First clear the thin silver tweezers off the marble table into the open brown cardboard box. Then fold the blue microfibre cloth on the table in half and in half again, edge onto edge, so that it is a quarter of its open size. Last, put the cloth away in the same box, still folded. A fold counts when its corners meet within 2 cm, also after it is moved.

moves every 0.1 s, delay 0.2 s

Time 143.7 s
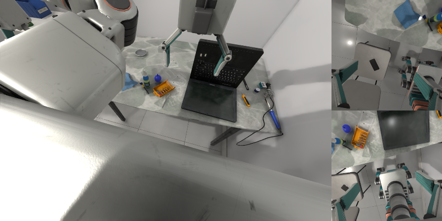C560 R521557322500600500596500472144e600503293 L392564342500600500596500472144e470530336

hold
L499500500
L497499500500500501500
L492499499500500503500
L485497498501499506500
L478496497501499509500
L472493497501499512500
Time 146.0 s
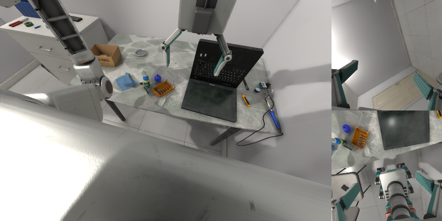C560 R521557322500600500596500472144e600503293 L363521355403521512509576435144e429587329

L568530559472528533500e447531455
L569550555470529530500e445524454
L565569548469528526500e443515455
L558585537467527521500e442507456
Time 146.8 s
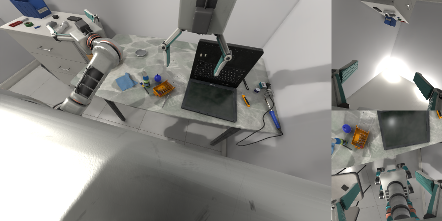C560 R521557322500600500596500472144e600503293 L402549386427487567432507427144e393604300

L505578487473509505500e465484480
L501567484476507504500e471484484
L498556483480505503500e477486488
L497544484484503503500e482489491
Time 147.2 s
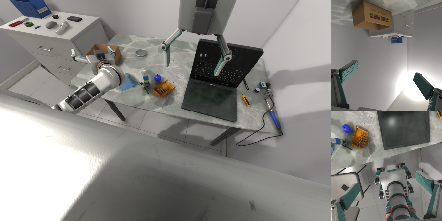C560 R521557322500600500596500472144e600503293 L408583385441509580421473445144e378600291

L496531487488502502500e488491494
L497520491492501501500e493494496
hold
hold
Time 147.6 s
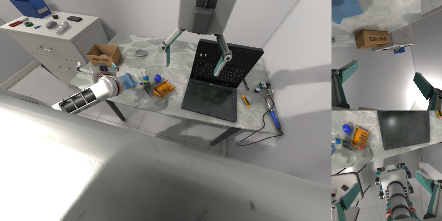C560 R521557322500600500596500472144e600503293 L407598379444521580420461454144e371596287

hold
hold
hold
L501499501
L501498502500501501500
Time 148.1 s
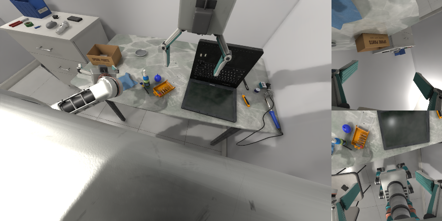C560 R521558322500600500596500472144e600503293 L407599379444523580420460456144e370595287

L502495505500502503500
L503492508501503505500
L505489512502505507500
L507486515502506509500
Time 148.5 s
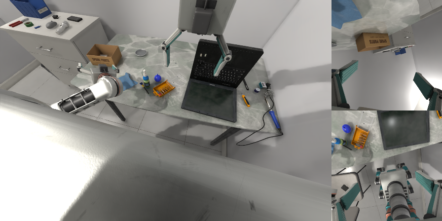C560 R521558322500600500596500472144e600503293 L408598380445522580420458457144e370595287

L509483519503508511500
L512480521503509513500e499495507
L515478523503511514500e498494507
L518476525504512516500e498494508
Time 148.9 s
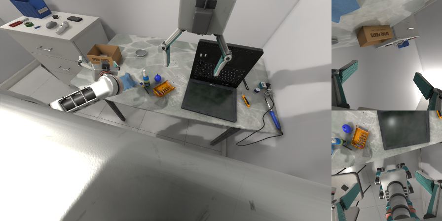C560 R521558322500600500596500472144e600503293 L410594384448515584422452460144e370593289

L521474527504513518500e497491509
L525473528504515519500e497489510
L529473528504516521500
L533474528505517522500
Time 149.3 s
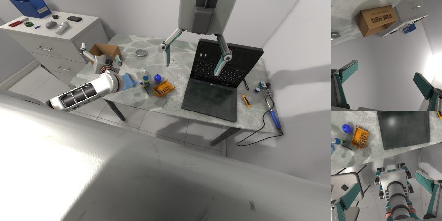C560 R521557322500600500596500472144e600503293 L416585394459501591429437469144e370591292

L536475527505518523500
L539477527505519524500
L541479525505519525500e495485510
L544482523505520526500e496485510
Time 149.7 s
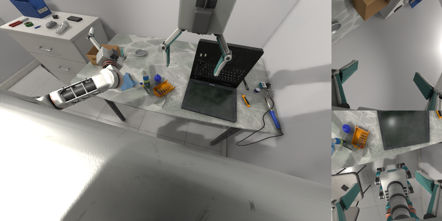C560 R521557322500600500596500472144e600503293 L428576403479488597442422477144e369587296

L546487520504521527500e495484510
L546491517504521527500e494481510
L545495514504522527500e493481509
L543499511503522527500
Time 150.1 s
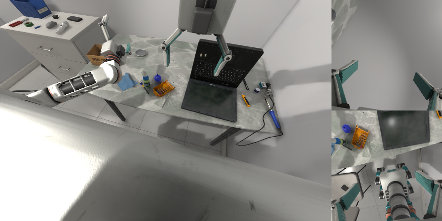C560 R521557322500600500596500472144e600503293 L443570411506480598464408483144e369583300

L541504507503522527500
L538509504502522527500
L534514501502522527500
L529516498502522527500
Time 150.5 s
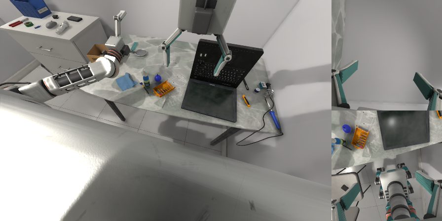C560 R521557322500600500596500472144e600503293 L456570415532481593487402485144e367577304

L525520495501522526500
L519522492501522525500
L513524490500521524500
L507524488500520523500
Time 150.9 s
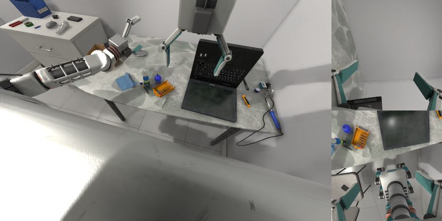C560 R521557322500600500596500472144e600503293 L467575414558493581514403481144e365570306

L502525487500520522500e495484502
L498525485499519521500e495484502
L494523484499519520500e495484502
L490522483499517519500e495484501
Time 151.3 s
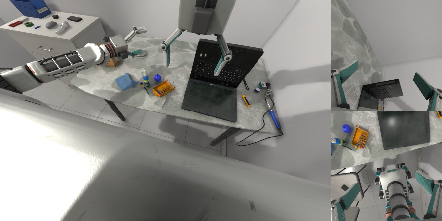C560 R521557322500600500596500472144e600503293 L470583411575511565535410475144e364565307

L486521483499517518500e496485501
L484519483498516516500e496486500
L481518483498515515500e496488500
L481516484498513513500e497489501
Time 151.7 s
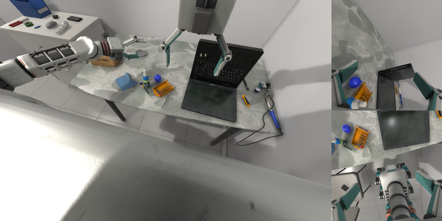C560 R521557322500600500596500472144e600503293 L467592404583531546550421465144e362560308

L481514484498512512500
L481511486499511511500
L482510486499510510500
L484508488499509508500
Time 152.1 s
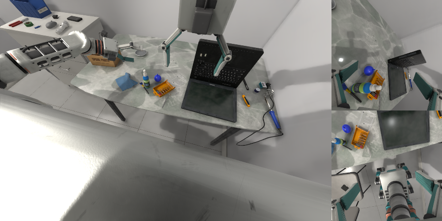C560 R521557322500600500596500472144e600503293 L461596400583544534555427459144e361556307

L485507490498508507500
L487506492498506506500
L489504494499505505500
L492503495
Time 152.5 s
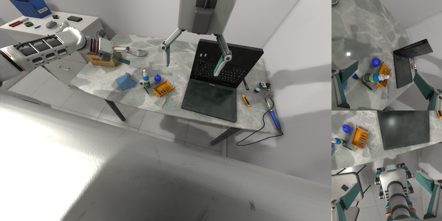C560 R521557322500600500596500472144e600503293 L454600395581553523557433453144e360554307

L495502497500502502500
hold
hold
hold
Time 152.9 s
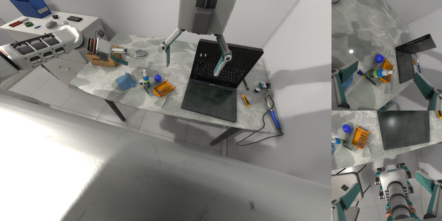C560 R521557322500600500596500472144e600503293 L452601393580557520558435451144e359553307

R508503500500501500500 L505498493500500503490
R517506500500503500500 L510497485501499506466
R533511500500505500500 L518494472502498511500
R545515500500507500500 L525494461502497516460
R554519500500508500500 L530493453502496520460
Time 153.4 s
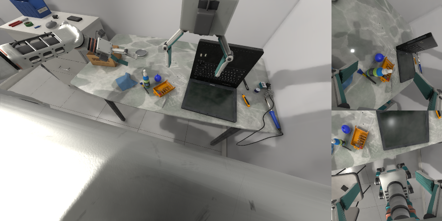C560 R523558322500600500596500471144e602503293 L453600391578559520560437451143e359552306

R558520500500509500500 L534495450503496521461e503486507
R559521500500510500500 L537500451503495522500e512492519
R559523500500510500500 L540506454503495521485
R558526500500510499500 L542515459503495521500
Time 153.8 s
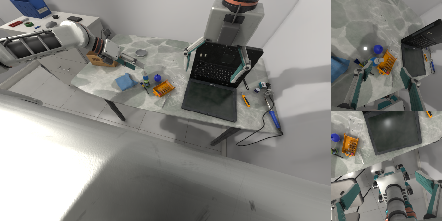C560 R540564322500600500593500463144e616508287 L462599377563573525574452452066e357546305

R557529501500510499500 L544522465503495520490
R554533500500510499500e535522473 L545528470503496518500
R551536499499510500500e533526474 L545532474503496517494
R548541499500509500500 L543536478502496515500
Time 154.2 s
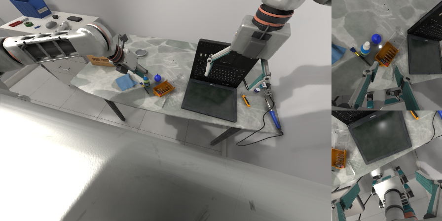C560 R557571322499600500588501453144e631513277 L474601363545584530584472455047e368547318

R544545499500509499500 L540540480502497514500
R540546499500509499500 L534543485502497511500
R535544499500509499500 L527545490501498508500
R500499500500500500500 L498495501500500499500
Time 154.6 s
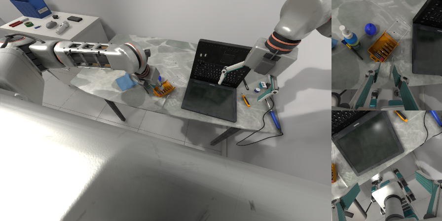C560 R577586321499600500582501442144e642523268 L491615353524590535591492458037e391553334

L489479504499501496497
hold
L496495499
R502501500
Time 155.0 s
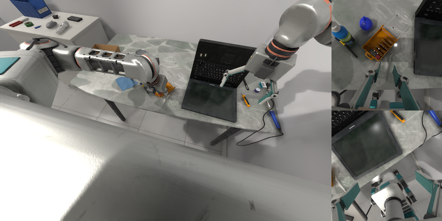C560 R579589321500600500581500441144e643524267 L494618352521591537591496459037e397555336

R500500501 L499500500
R498501507 L502505500501500501500
R494502517 L507512500501499502500
R488505532 L512525501501498503500
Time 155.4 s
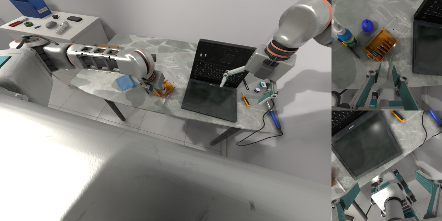C560 R579589321500600500581500441144e643524267 L493617352522591536591494459034e395555335

R483507545 L516534501501498503500
R479513553 L515540501501498503500
R478518556 L512541500501498503500
R478526554 L507535500
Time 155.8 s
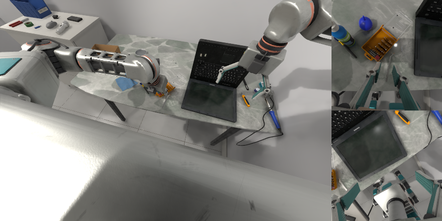C560 R576590328500600499581500441144e638525274 L496622352519591537592497460034e401558337

R480530549 L504528499
R484529539 L501516500
R488523529502500499500
R493514517
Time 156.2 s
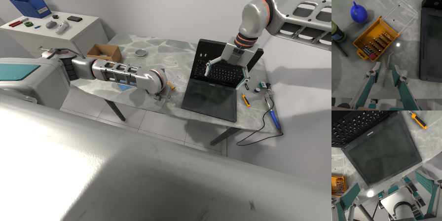C560 R568598349500600498581499441144e624528286 L500636352515591538593501462034e407566336

hold
hold
hold
hold
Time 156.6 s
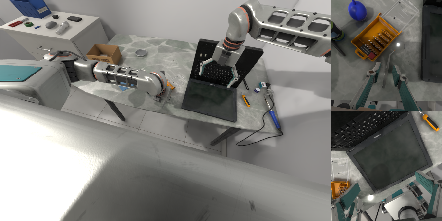C560 R565604356501600499581499441144e618531291 L500638352515591538593500462034e407567336

L501502500
R500500500 L501505500
L501507500
L500508500
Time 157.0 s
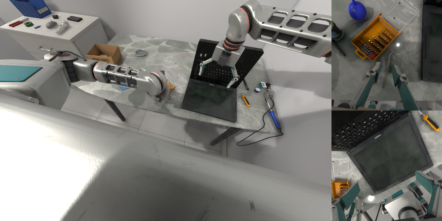C560 R565604356501600500581500441144e618531291 L500638352515591538593500462034e407567336

L500507500
L500507500
L500507500
L500507500
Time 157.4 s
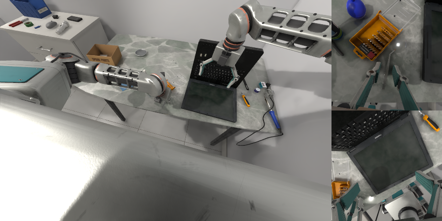C560 R565604356501600500581500441144e618532291 L500641352515591538593500462034e407568335

L500500500
hold
hold
hold
